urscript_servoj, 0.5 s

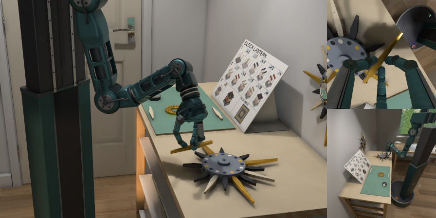R joints -28 5 120 -27 -93 -145, 411 120 84, 0 0 -100, -96 28 0, 19, tips 0 -19 152, 15 9 152, -15 9 152. Torso joints 758. Base. Camera 1163 -932 742, -59 71 -39, 76 64 2
servoj([-0.4888, 0.0789, 2.0958, -0.4654, -1.6253, -2.5321])
rq_move(222)
set_thumb([0.000, -0.019, 0.152])
set_index([0.015, 0.009, 0.152])
set_middle([-0.015, 0.009, 0.152])
set_torso([0.758])
set_base([0.000, 0.000, 0.0000])

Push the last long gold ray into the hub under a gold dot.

servoj([-0.4936, 0.0809, 2.0969, -0.4692, -1.6291, -2.5306])
rq_move(248)
set_thumb([0.000, -0.016, 0.151])
set_index([0.014, 0.007, 0.152])
set_middle([-0.014, 0.007, 0.152])
set_base([0.000, 0.000, -0.1794])
